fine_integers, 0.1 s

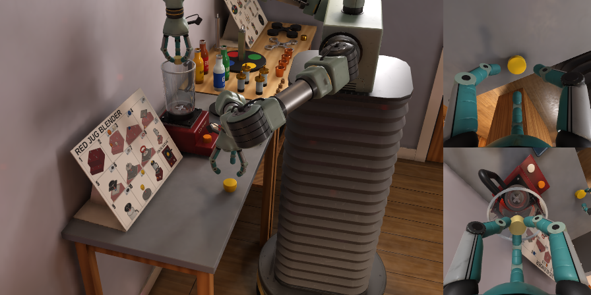R 596 22 347, -1 0 -100, -26 96 0, 25, tips 0 -20 146, 18 11 146, -18 10 146. L 348 274 89, 0 0 -100, 0 -100 0, 64, tips 0 40 146, 35 -20 147, -34 -20 146. Base. Camera 57 1598 1084, 20 -81 -56, -97 -23 0
59609,2185,34673,4162,-31053,42,2489,0,-2001,14562,1831,1052,14586,-1769,977,14568,34837,27423,8943,31412,75,-65,6386,0,4002,14604,3482,-2049,14687,-3416,-1955,14615,0,0,0

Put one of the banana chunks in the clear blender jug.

59981,2249,31742,4145,-31145,20,987,0,-1502,14362,1231,652,14286,-1169,677,14268,34850,27311,8980,31422,70,-59,6364,0,3948,14584,3421,-2037,14607,-3451,-1970,14621,11,0,0
